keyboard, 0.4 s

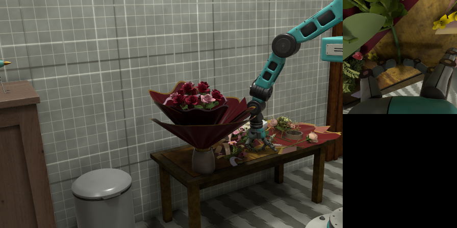R 377 600 1486, 3 100 4, 100 -3 -2, 13, tips 0 -15 108, 19 87 108, 0 13 109, -19 85 110. Camera 604, -1 25 97, 100 6 0

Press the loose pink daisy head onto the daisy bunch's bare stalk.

> f2 x2 thumb 0 2 0 middle 0 -2 0 ring 0 -1 1
